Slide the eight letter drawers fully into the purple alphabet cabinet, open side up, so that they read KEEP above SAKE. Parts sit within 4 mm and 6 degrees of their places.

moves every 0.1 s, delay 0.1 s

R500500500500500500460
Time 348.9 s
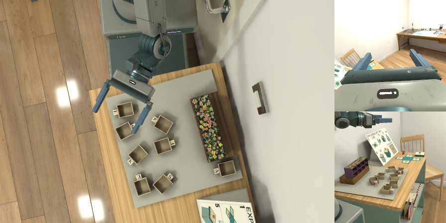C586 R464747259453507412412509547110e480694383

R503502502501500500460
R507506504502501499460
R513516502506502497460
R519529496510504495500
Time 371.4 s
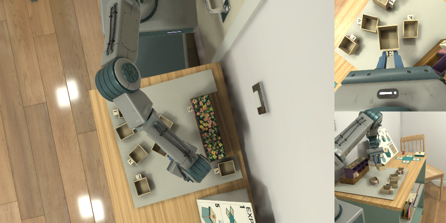C586 R503832234473594522562500578019e467745287

R501495492500534500500e502510495
R503497493499534500500e501508496
R503499495499534500500e499508496
R503500496500534500500
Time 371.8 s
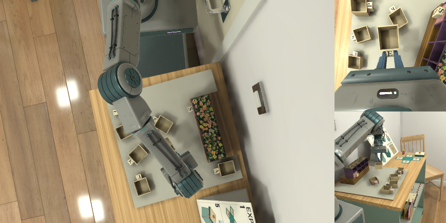C586 R505831232487594531592500539019e467749285

R503501496500534500500
R504503496500534500500
R505504497499534500500
R505504497499534500500
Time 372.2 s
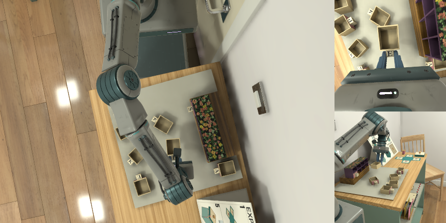C586 R506832230501594534600500496019e465750284

R504504498500534500500e487496503
R504505498500534500500
R504506498500534500500
R504506499499534500500
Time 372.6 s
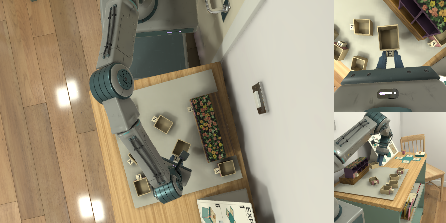C586 R508834229518594529583501444019e461748286

R505507499499534499500
R505507499500534499500
R506507499500533500500e494488508
R508506500500529500500
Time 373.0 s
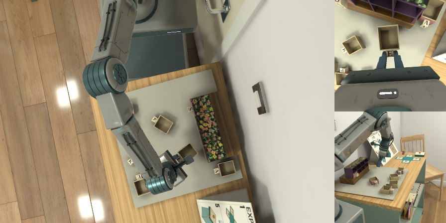C586 R510837229529594518552501414019e458742289

R508505501500524500500
R507504501499517500500
R508502502499510500500
R505501501
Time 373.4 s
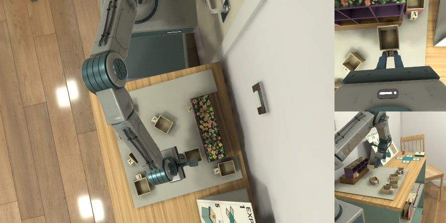C586 R514839230532594509526500404019e459738291

hold
R500500500
hold
hold
R502499500
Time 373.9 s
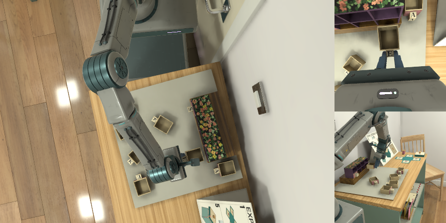C586 R514839229532594509527500404019e459738291

R503499500
R506499501
R507500502
R508500502
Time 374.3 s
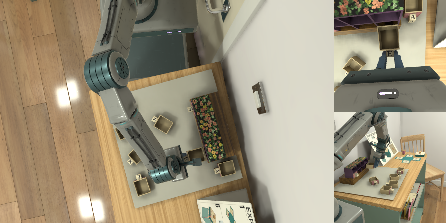C586 R516839230532594509527500404019e461738291

R507500502
R506500502
R505500502
hold
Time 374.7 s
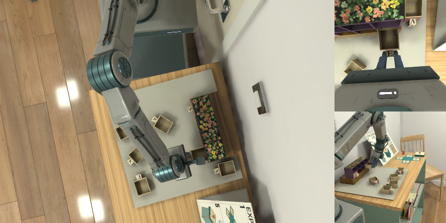C586 R519839231532594509527500404019e462738291

hold
hold
R505500501501500499500
R512500503
R518500504
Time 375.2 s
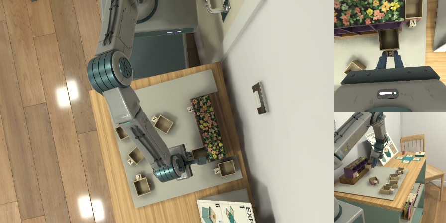C586 R521839231533594510527501404019e463738291

R519499505
R518499505
R515500504
R512500503
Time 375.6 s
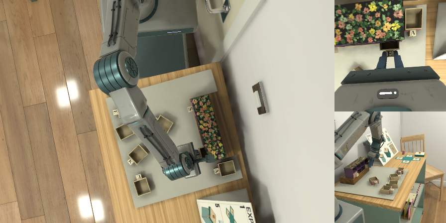C586 R528839233533594510527501404019e468738291

R508500502
R505500501
R503500501500500500515
hold
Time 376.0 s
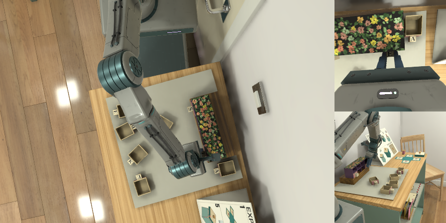C586 R531839234533594510527501404019e469738291

hold
hold
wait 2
R494496499
R488492497
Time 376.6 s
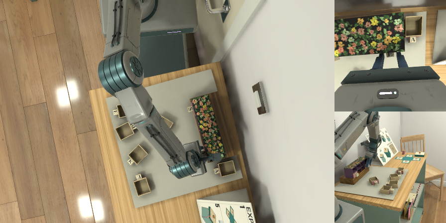C586 R531838234533594510527501404034e469738291

R479487493500500497500e480498502
R475485490501500494500e472502501
R480489488503501490500e469511497
R493495487504501485500e471521492
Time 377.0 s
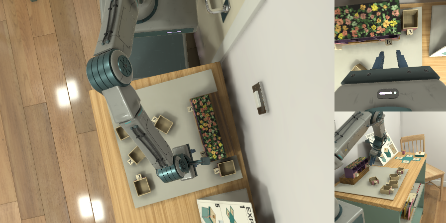C586 R522833230541591511526500403034e459739291

R508501482505501480500
R518503477506502476500
R527505475506502475500
R530507476505502477500
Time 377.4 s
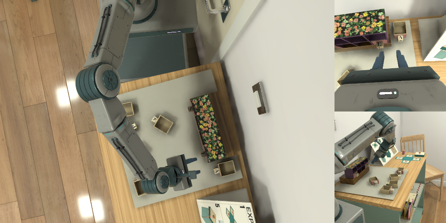C586 R530834220570569518524500403034e452757284

R529512483503502482500
R525516491502501488500
R518515498501500494500
R511511500
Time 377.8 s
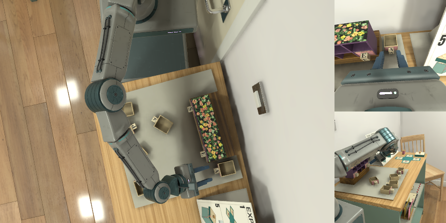C586 R539840217579558519523500403034e455773279

R505506500500500499500
hold
hold
R500499501
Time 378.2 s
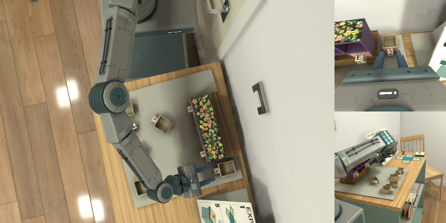C586 R540841217580557519523500403034e456774278

R500500501
R503506501
R506512501500500500497
R510516502
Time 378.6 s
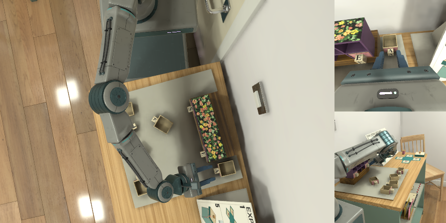C586 R542844217580557519523500403031e456776278

R511516502500500500497
R509512502
R506508502500500500497
R503504501
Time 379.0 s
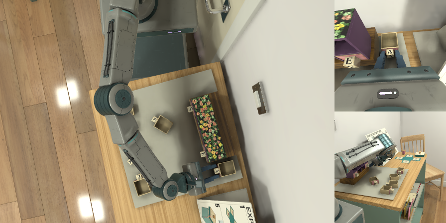C586 R545849218580557519523500403025e459779277

R501501500500500500497
hold
R499500500500500500497
hold
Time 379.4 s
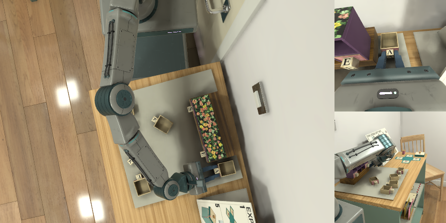C586 R545849218580557519524500403020e459779277

hold
R500493500
R499484499
R496469498e493482504
R491458497e491475506
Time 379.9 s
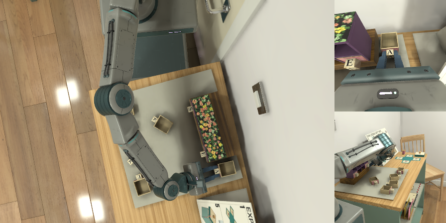C586 R545845218580557519523500403020e458775278

R482449494500500501497e490472506
R474448491500500501496
R463454491500500500509
R457463495500499500500
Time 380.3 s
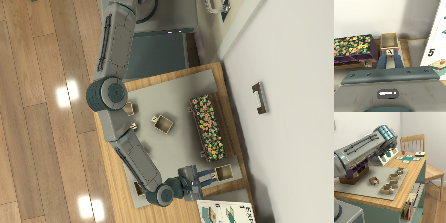C586 R536824215579558519523500403019e453764281

R457476505
R462488516
R469500533
R475508546
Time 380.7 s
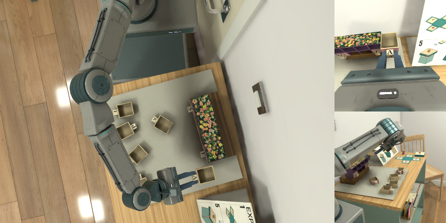C586 R519816218579558519524500403020e440755287

R480517554500499499500e459480527
R484523555e463489524
R485530552e468496520
R486533547501498500500e473502516
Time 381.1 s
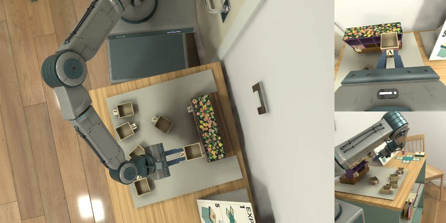C586 R510825242579558519524499403020e424749298

R488532538
R492528529500498500500
R499519519
R504511511
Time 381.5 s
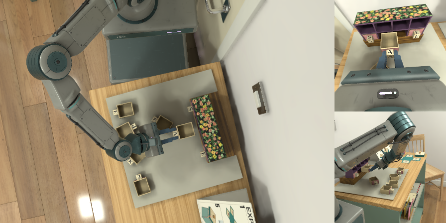C586 R506836255579557521526500404020e417752301

hold
R501501502
hold
hold
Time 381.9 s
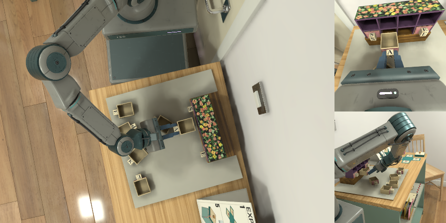C586 R507838257579558522527500404020e417752301

R502499500
R504499500
R506499501
R507499501
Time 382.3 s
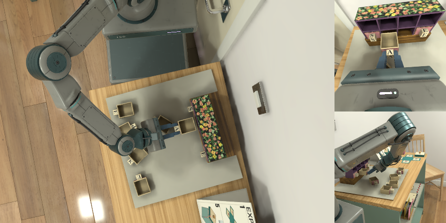C586 R509837257579558522527500404020e418752300

R507499502
R507500502
R506500502
R505500501
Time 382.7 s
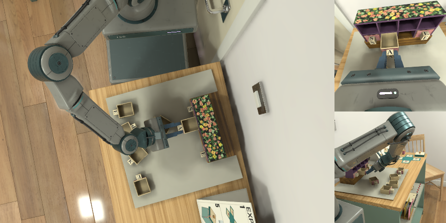C586 R512837258579558522527500404020e419751300

hold
hold
hold
R505500501
R511500503
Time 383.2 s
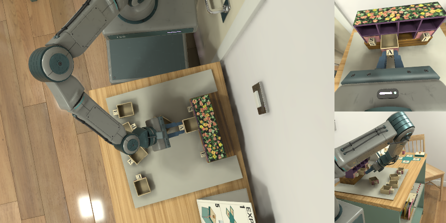C586 R512837258579558522526500404020e420751299

R517500505
R519500505
R519500505
R516500504
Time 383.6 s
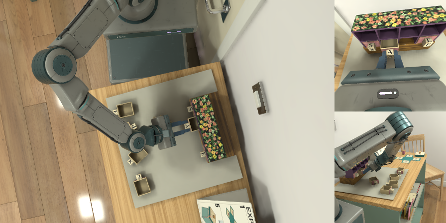C586 R519837260579558522527500404020e423751297

R511500503
R508500502
R505500501
R503500501500500500514
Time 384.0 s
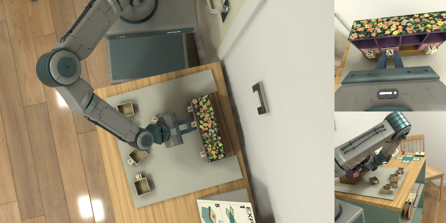C586 R524837261579558522527500404020e425751296

hold
hold
hold
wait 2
R493496499
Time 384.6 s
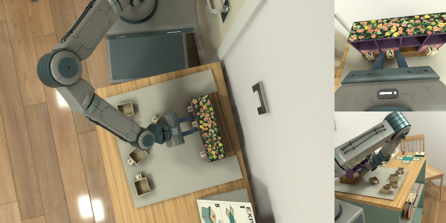C586 R524838261579558522527500404034e425751296

R484492498e490497508
R469487497e483491516
R455485498500500501500e479487522
R444487503500501502500e475484528
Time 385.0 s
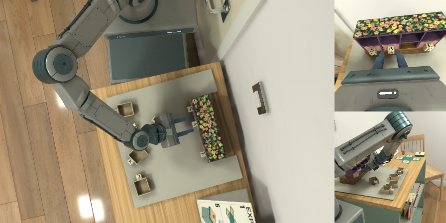C586 R513833260579558521526500404034e419747302

R438492509500501503500e474485532
R436498513500501504500
R436502514499501504500
R436505515499502504500
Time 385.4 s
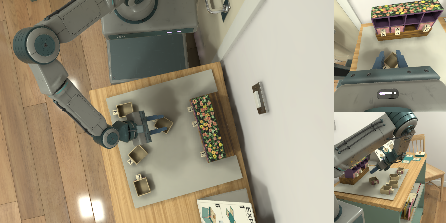C586 R489831263576562519524500403034e409741315

R436507514499501504500e481494528
R437510513500501505500e482498525
R439513511499501506500e485500521
R447514511499501505500e488502517
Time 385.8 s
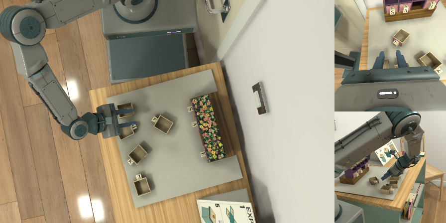C586 R459835269572567516522500402034e401740326

R457514509499501504500e490504512
R473513507
R486511504500500502500
hold
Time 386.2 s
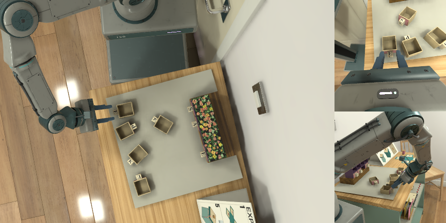C586 R447840272570570515521500402034e398741330

R499502500
R500500500
hold
R501501500
R503506499
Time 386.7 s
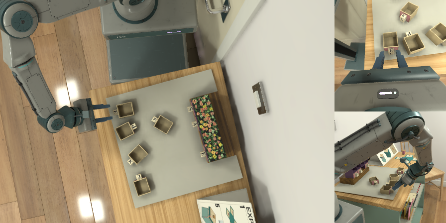C586 R446841272569571515521500402034e398742329

R505513498500499500497
R507516499
R509516501500500500497
R508513502
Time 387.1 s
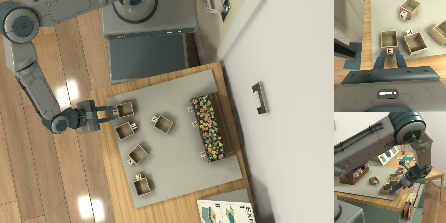C586 R449847272569571515522500402027e398745326

R505508501500500500497
R502504500
R501501500500500500497
hold
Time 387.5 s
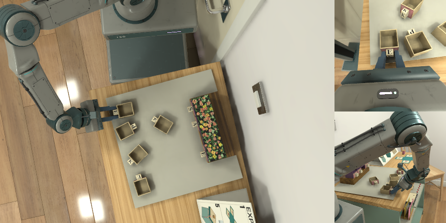C586 R450850272569570515522500402021e398747325

R500499500500500500497
hold
R500500500
R500496500
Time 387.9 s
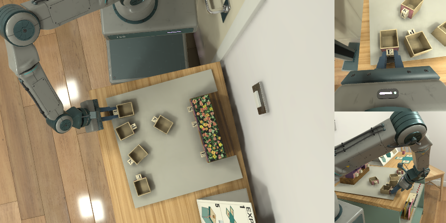C586 R450849272569570515522500402020e398746325

R501489500
R508478499e505486506
R518470498500500501500e510479506
R533470497
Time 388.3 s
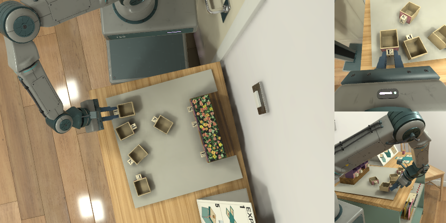C586 R455840271569571515522500402020e400741327

R549478495500499500500
R561486491500498500500
R564491486500498500500e524496473
R563491480500498499500e525501470
